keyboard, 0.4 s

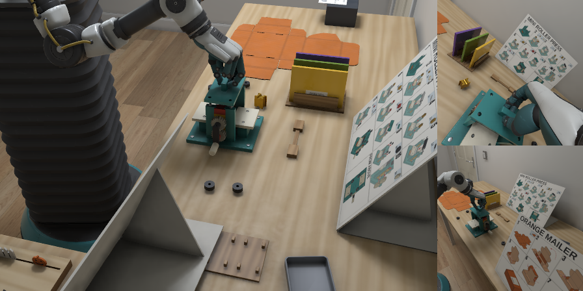R 10 569 994, 0 100 0, 97 1 -26, 9, tips 15 35 124, 23 58 126, 6 58 125, -10 41 57, -22 41 52. Base. Camera 720, -1 61 79, 100 1 0

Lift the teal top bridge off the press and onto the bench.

> a32 r18 s39 x9 ring 0 1 -1 little 0 1 -1
